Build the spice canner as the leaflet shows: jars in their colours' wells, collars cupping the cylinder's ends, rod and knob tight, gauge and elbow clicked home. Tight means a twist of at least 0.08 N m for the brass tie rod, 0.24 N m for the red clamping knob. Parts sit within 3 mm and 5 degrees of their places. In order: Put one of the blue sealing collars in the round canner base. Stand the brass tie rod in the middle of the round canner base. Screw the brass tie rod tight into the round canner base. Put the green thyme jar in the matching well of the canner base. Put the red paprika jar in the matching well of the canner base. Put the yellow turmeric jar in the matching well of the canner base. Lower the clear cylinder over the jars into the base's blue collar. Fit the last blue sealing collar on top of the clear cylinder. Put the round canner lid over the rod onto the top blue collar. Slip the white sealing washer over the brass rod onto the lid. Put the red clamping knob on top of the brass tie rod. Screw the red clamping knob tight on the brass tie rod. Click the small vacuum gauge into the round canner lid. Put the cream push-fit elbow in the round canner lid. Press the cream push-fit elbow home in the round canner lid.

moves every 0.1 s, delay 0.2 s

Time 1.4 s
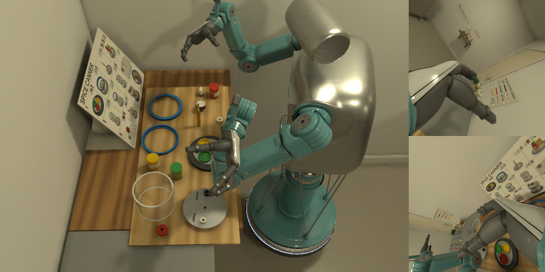C552 R501705504507495400407537492096t515488623i521606624m504606625e552764562 L502691375416490447451472583096t515512623i521394624m504394625e521761417

hold
B499505504
B497516515
B494530529
B491543540
B489551547
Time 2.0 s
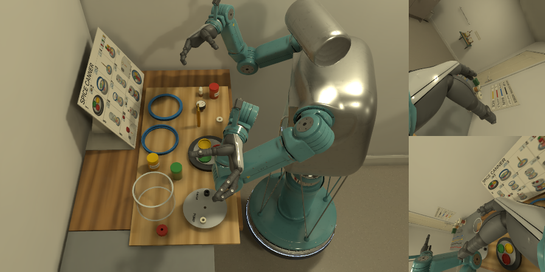C552 R499705493511495401408537488096t515488623i521606624m504606625e548764552 L507690364419490443447472580096t515512623i521394624m504394625e524761406

B488554550
B489550547
B491542540
B494530529
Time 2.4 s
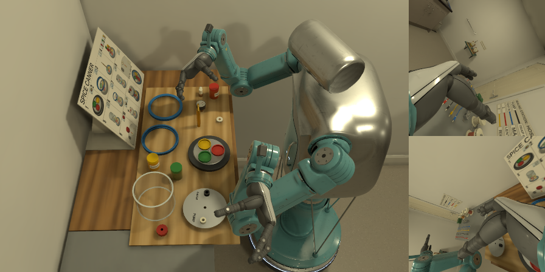C552 R500705450526496403411537474096t515488623i521606624m504606625e539764518 L526691324428490432436472572096t515512623i521394624m504394625e536761370

B497515515
hold
hold
hold
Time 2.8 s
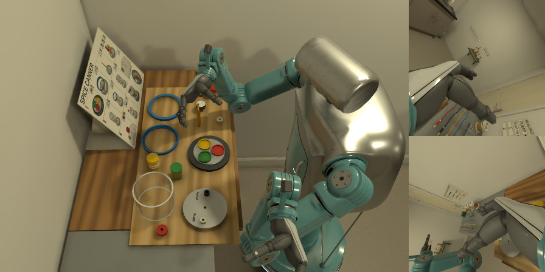C552 R502705435531496405412537469096t515488623i521606624m504606625e537764504 L535691310432490428432472568096t515512623i521394624m504394625e542761357

hold
hold
hold
hold
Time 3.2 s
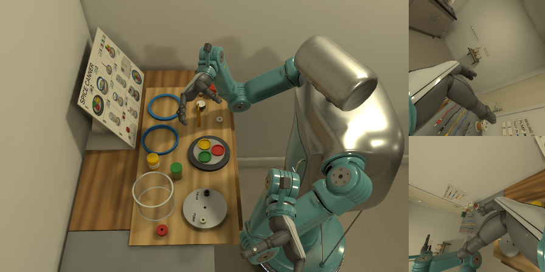C552 R501705436531495405412537470096t515488623i521606624m504606625e537764505 L535691312432490428432472568096t515512623i521394624m504394625e542761357

hold
R500499500 L500499500e499499504
R501494500e499489519 L501494500e493495523
R502485500e500476534 L502486500e490486542
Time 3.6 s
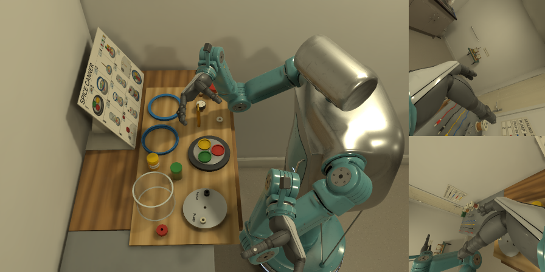C552 R501705436531495405412537470096t515488623i521606624m504606625e537764505 L535691312432490428432472568096t515512623i521394624m504394625e542761358

R502478501500500501500e502465536 L502478501500500501500e491476549
R501473501e502460530 L502473501e493468547
R500475500e503463523 L501475500e497469538
R499478500e505467517 L499478500e501472531
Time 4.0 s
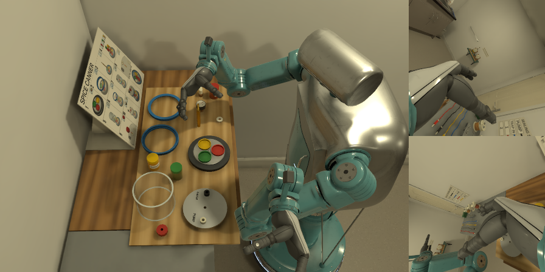C552 R502696436531496405412536470096t515488623i521606624m504606625e537751518 L536682312431490428433471568096t515512623i521394624m504394625e538751376

R499479500e505469514 L499480500e504473528
R500480500e505469514 L499480500e504472528
R499483500500500499500e506471514 L499483500e505473529
R498490501e508475514 L498489500e508478529
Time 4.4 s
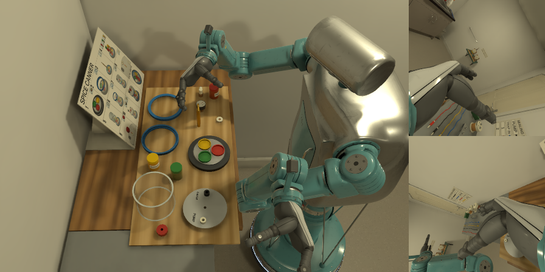C552 R502687436531496405412536470096t515488623i521606624m504606625e539737525 L535673312432490428433471568096t515512623i521394624m504394625e539739389

Re505485511 L498496500500500499500e506487522
R499500500 Le502495510
hold
hold
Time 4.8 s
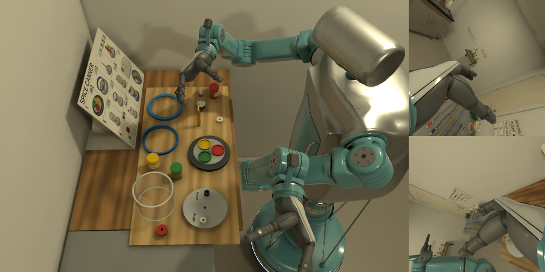C552 R501684436531495405412537470096t515488623i521606624m504606625e541730529 L535670312431490428432472568096t515512623i521394624m504394625e541733397

R501499500
hold
R501499500499500499500
R501496499497499498500
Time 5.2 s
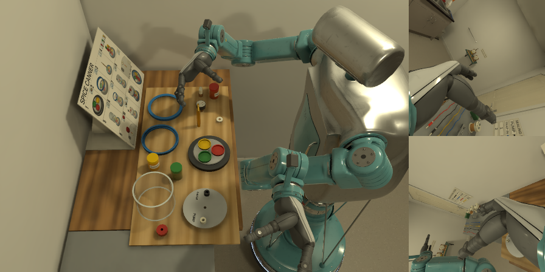C552 R501684436531495405412537470096t515488623i521606624m504606625e541730529 L535670312431490428432472568096t515512623i521394624m504394625e541733397

R504492497493497495500e500501500
R506487497489496492500e501501500
R506483498485494489500e501503500 L500500500
R506478499480493485500e502505498
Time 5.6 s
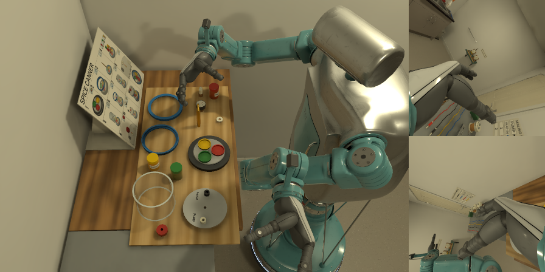C552 R503681435534484407416540463096t515488623i521606624m504606625e541731529 L535670312431490428432472568096t515512623i521394624m504394625e541732397

R503474502477492481500e502506498
R499469507473492477500e503506498
R493469513470492473500e503507498
R484470519468492469500e503508497
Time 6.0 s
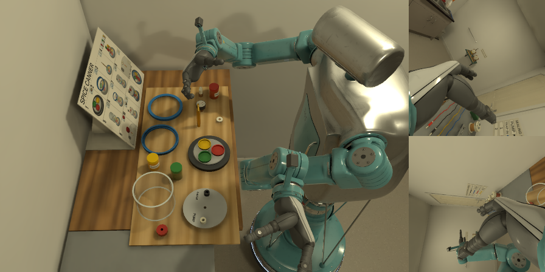C552 R504668437534446423433544440096t515488623i521606624m504606625e542733528 L535670312431490428432472568096t515512623i521394624m504394625e541733397

R473475524467492465500e503509497
R462483529466493460500e504509496
R452495533465494456500e505510496
R444510535464495453500e505510497
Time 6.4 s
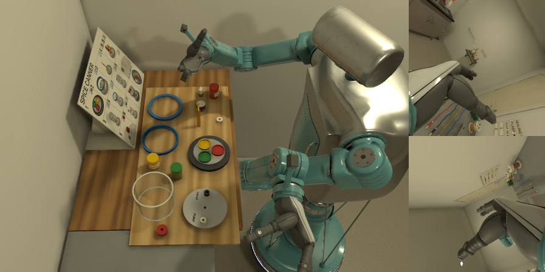C552 R492656448502408461461535415096t515488623i521606624m504606625e543736527 L535670312431490428432472568096t515512623i521394624m504394625e541733397

R437529533465495449500e505509497
R434549531467496446500e505509497
R437567529467497444500e505508497
R443585527467498441500e505508498
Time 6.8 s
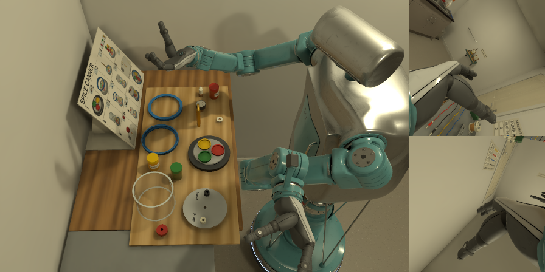C552 R464667465438422506483506402096t515488623i521606624m504606625e545740526 L535670312431490428432472568096t515512623i521394624m504394625e541732397

R451597527465501439500e504505498
R463606528463504438500e502503499
R477608530459508438500e501501501
R491604532457513440500e500500502
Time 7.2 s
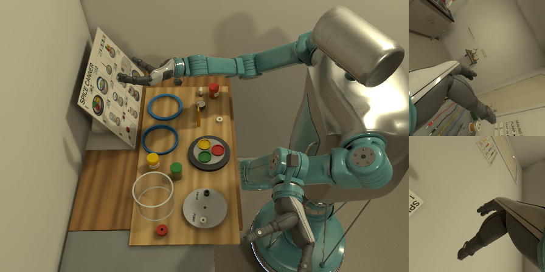C552 R442710477404507527472472408096t515488623i521606624m504606625e547743525 L535670312431490428432472568096t515512623i521394624m504394625e541733397

R503591531458517444500e499498502
R512575526461519451500e499497502
R517558521466520458500e499497502
R518545516471519464500e498497501
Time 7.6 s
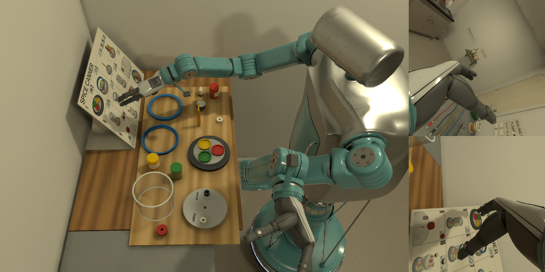C552 R444753489449585513427464442096t515488623i521606624m504606625e547743526 L535670312431490428432472568096t515512623i521394624m504394625e541732397

R518534511476517470500e498498501
R516524508481515475500e498498501
R513517506486512481500e499498501
R509510503490508487500e499498501
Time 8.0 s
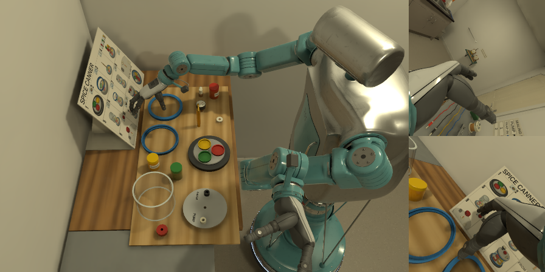C552 R453769493492599486404488474096t515488623i521606624m504606625e547742526 L535670312431490428432472568096t515512623i521394624m504394625e541733397

R506506501494504492500
hold
R500500500
hold
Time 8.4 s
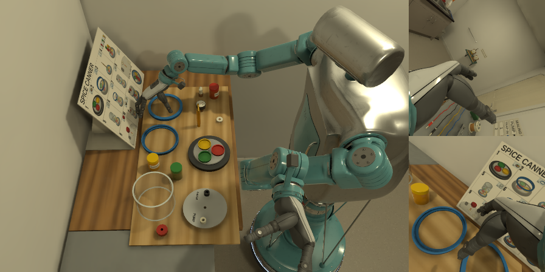C552 R456772494504597475402499482096t515488623i521606624m504606625e547742526 L535670312431490428432472568096t515512623i521394624m504394625e541733397

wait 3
Ri499500500m500493500
Ri497500500m500467494
Ri495500500m501444473
Ri495500500m502448456
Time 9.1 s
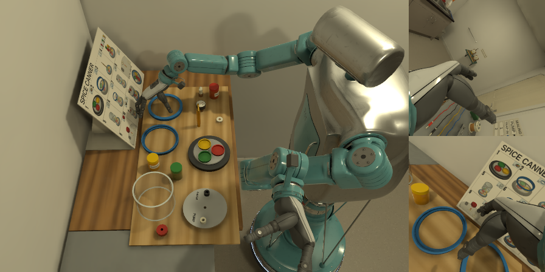C552 R456772494503597476402499482096t515488623i520606624m504596625e547741526 L535670312431490428432472568096t515512623i521394624m504394625e541733397

Rm502470459
hold
Rm500497492
Rm500499495
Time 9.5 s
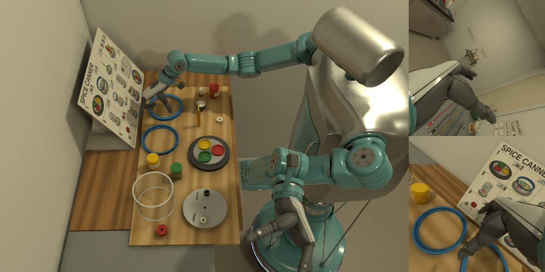C552 R456772494503597476402499482072t515488623i515605624m506545582e547741526 L535670312431490428432472568096t515512623i521394624m504394625e541733397

hold
hold
hold
hold
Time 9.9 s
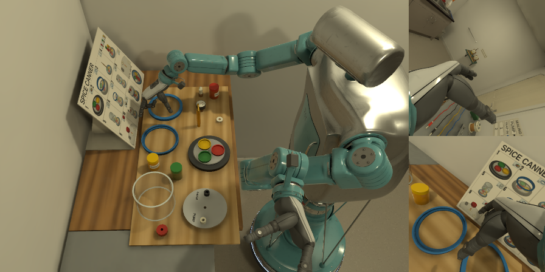C552 R456772494503597476402499482072t515488623i515605624m506543575e547741526 L535670312431490428432472568096t515512623i521394624m504394625e541733397

hold
Ri500498501 L500500501
R500501500t500506502i500490502 L497498507499502499500t500494501i500506501m500506500e501503498
R500502500t500511501 L494496516499504498500t500489501i500511501m500512500e502507494
R500502500t500511501 L489492529498508496500t500489501i500512501m500512500e502508489
R500502500t500510500i500496500 L484489541497511494500t500494500i500505500m500505500e501506487
R500503500t500504500i500496500 L481489547497514492500t500495500i500504500m500505500e500503485
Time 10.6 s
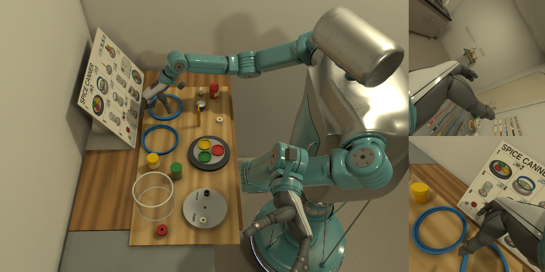C552 R456772494503597476402499482057t515497625i515596626m506543575e547742526 L532668319427491432436475572083t515502624i521405626m504404625e542735395

R500503500t500503500 L480491548496514492500t500490501i500506501e498500484
R500502500t500508501i500494501m500500499 L480496548496515492500t500498500i500501500m500502500e498501483
R500503500t500501500i500500499 L480504548497515492500t500493500i500504500m500502500e499502482
R500502500500501500500t500506500i500495500 L481512546497515493500t500503499i500499499m500501500e503506483
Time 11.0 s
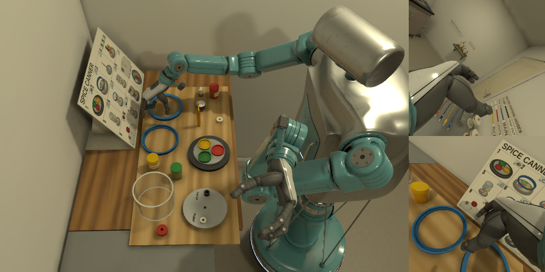C552 R456774494503597476402499482049t515503625i515591626m506543575e547742526 L524665339415497448449486585071t515495625i521410626m504408625e541736389

R500503500t500512500i500488500m500500497 L481519545496515492500e507512490
R500502500t500497500i500502500m501500500 L480523544496515492500t500504500i500498500e509514496
R500502500m500500501 L480525545497515492500e511516504
R500503500t500491499 L481526544497514492500e511516505
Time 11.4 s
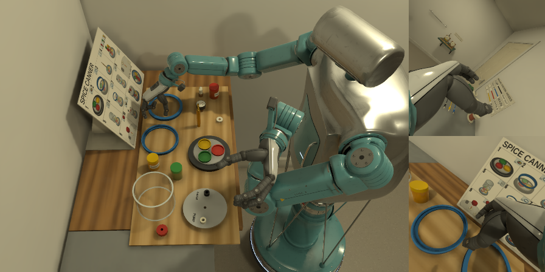C552 R456774494503597476402499483036t515511625i515583626m506543573e547742526 L515672359406504466466496594073t515497624i521409625m504409625e544740384

R500503500 L481526544497514492500e510514503
R500503500 L480526544497514492500e510513504
R500502500 L480525544497515492500e510512506
R500502500 L481525544496515492500e509510504
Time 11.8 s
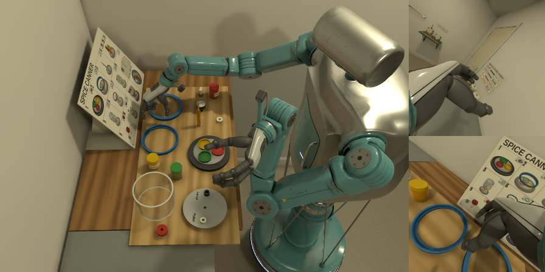C552 R456776494503597476402499483050t515503624i515591626m506543574e547743526 L507684379402514485485503599074t515498624i521409626m504409625e548746386

R500502500 L481525544496515492500e507508502
R500502500 L480525543497514493500e505506502
R500502500 L480525544497514493500e503504501
R500502500 L480526544497515492500e501501500
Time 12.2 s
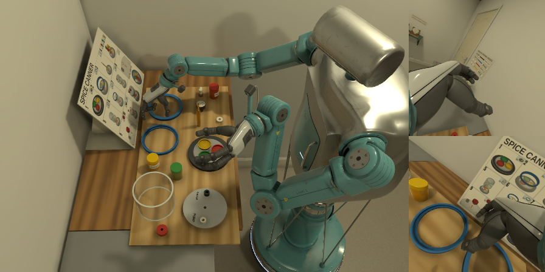C552 R456776494503597476402499483050t515503624i515591626m506543574e547743526 L499695398403524504507509599074t515498625i521409626m504409625e552750387

R500502500 L480525544497515492500e499499499
R500503500 L480525543496514492500e498498501
R500503500 L479525544496514493500e497497502
R500503500 L479525544497515493500e494493500
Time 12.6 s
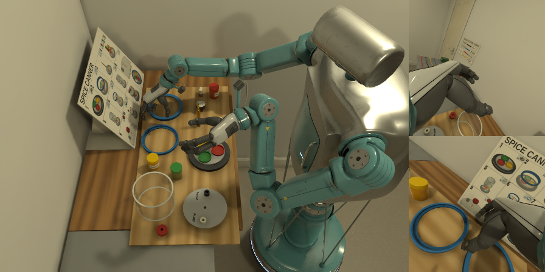C552 R456777494503597476402499483050t515503624i515591626m506543574e548743526 L492705415408534520525512596074t515498625i521409626m504409625e552750387

R500502500 L480524544497515492500e492490499
R500502500 L481527541497513493500e494492501
R500502500 L482531538497512494500e495494500
R500503500 L485537533498510495500e497498497
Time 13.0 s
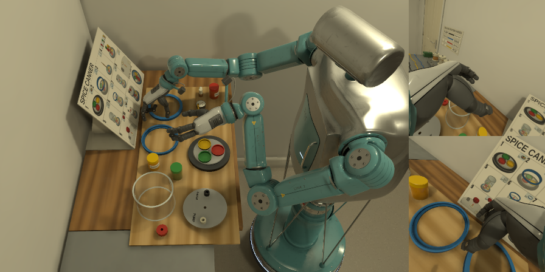C552 R456778494503597476402499483050t515503624i515591626m506543574e548743526 L483718437419546537547513587074t515498625i521409626m504409625e549747388

L488541526498508496500e503504498
R500502500 L491546521499506497500e509511499
R500502500 L493550518499505498500e512513500
R500503500 L493553517499504498500e513513501
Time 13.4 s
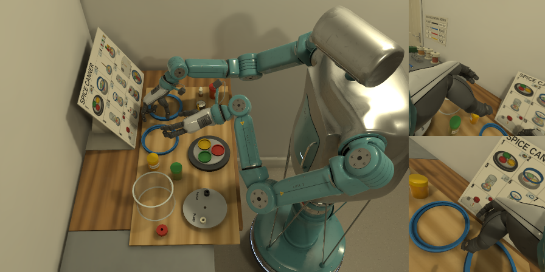C552 R456779494503597476402499483050t515503624i515591626m506543574e548744525 L478736449427552544558512581074t515498625i521409626m504409625e550748388

R500502500 L493554516499504498500e512512504
R500503500 L495553517499504498500e506506503
L495552517499504498500e497497502
R500502500 L494551517500504498500e490489503
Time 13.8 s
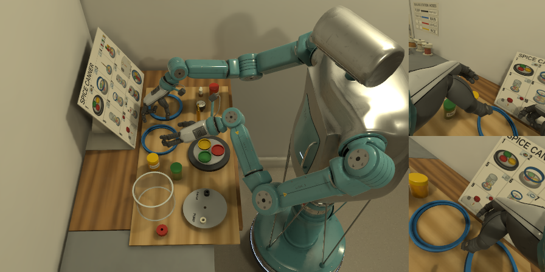C552 R456780494503597476402499483050t515503624i515591626m506543574e548744525 L476759456431555548563512577074t515498625i521409626m504409625e554753389

R500502500 L494548515500503498500e489487507
R500503500 L496536511499502498500e491489509
L497523506e496495507
R500501500 L499512503500501499500
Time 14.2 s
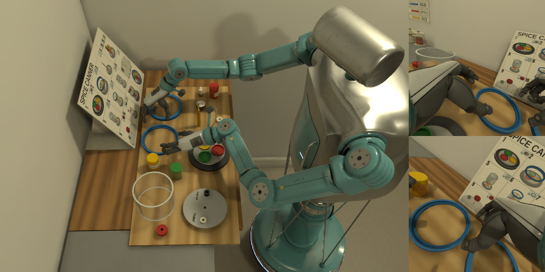C552 R456781494503597476402499483050t515503624i515591626m506543574e548744525 L474777462434557550566511575074t515498625i521409626m504409625e551749391

hold
hold
L500500500
hold
hold
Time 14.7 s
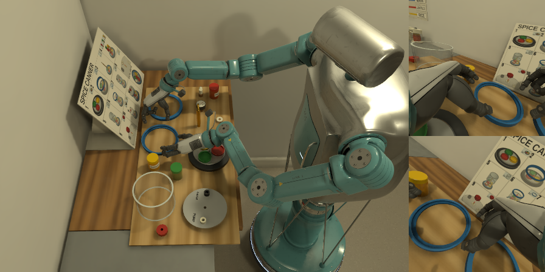C552 R456782494503597476402499483050t515503624i515591626m506543574e548744525 L474781464435557550567510574074t515498625i521409626m504409625e551748393

hold
R500507500t500497500i500503500 L501507500t500503500i500497500m500497500
R501514500 L501514501
R501518499 L501517501m500497500
R501517499 L501516501
R501512498 L500511502
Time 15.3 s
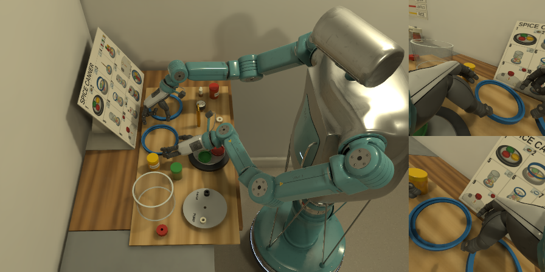C552 R456785494503597476402499483053t515500624i515594626m506543574e549746524 L474785464435557550567510574079t515500624i521407626m504407625e552749394

R502505496 L498505504
R503501495 L497502504
R503501494 L497501504
R503501495 L497500505
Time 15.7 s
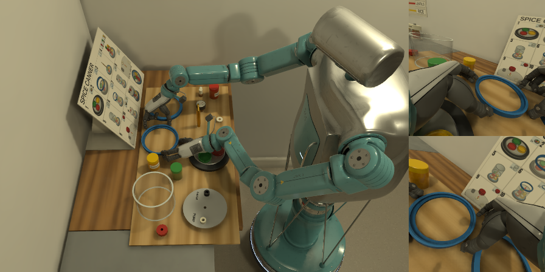C552 R457789493503597476402499483054t515500624i515594626m506543574e550747523 L474789465435557550567510574080t516501625i521406626m504406625e553750397

R503501495 L497500506t499500500
Ri500499500
Rt501499500 Lt499500500
Ri501496501
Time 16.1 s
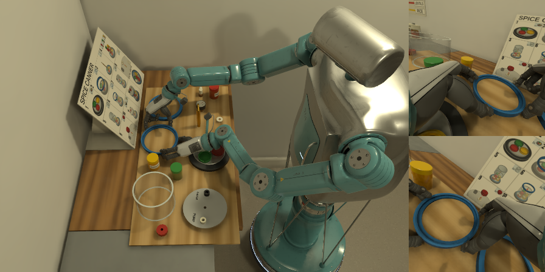C552 R458789491503597476401499483055t514500624i514597625m506543574e550748523 L473789466436558550567510574080t516501624i521406626m504405625e553749399

hold
Rt502499501i502495501 L499501502
Ri502494501 Lt499500500
Lm501502501
R501498498i502496501 L499498502
R501493498t501502500m500500498 L499492502
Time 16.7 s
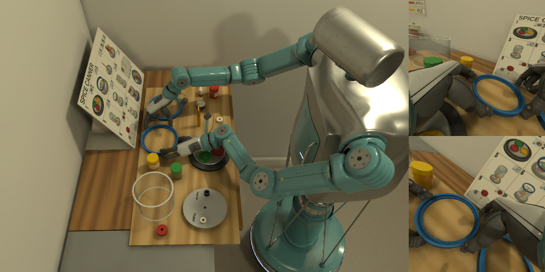C552 R458789491503597476401499483056t514499625i514596625m506543574e550747523 L473789466436557550567510574080t515501624i521406626m504404625e553749399

R507485497500501501500i501496501m500500497 L504484500500502501500m501503500e495497490
R516479494500503501500t500502500 L512478496500504501500e494499477
R529478489500505500500m500500498 L522478490500506500500t501497500i500501500m501501499e497503465
R540481485500507499500 L532481484500508500500m501500500e501506456
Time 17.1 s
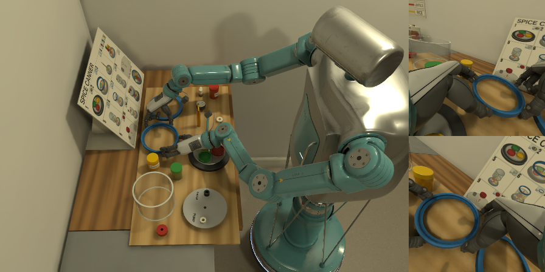C552 R461784490502597476401498486055t514500625i514597625m506543572e552749526 L475783465436557552568510573081t514501624i521406626m504404626e551749394

R548486481500508500500t501501500 L538486480500510501500e505507452
R552493479499509500500i502496501m500500499 L541493477500511500500t501499500e509507451
R553499478499509499500 L543498477500511500500i500499500e512505454
R554500479500509499500 L544500479500510500500t501500500e514503457
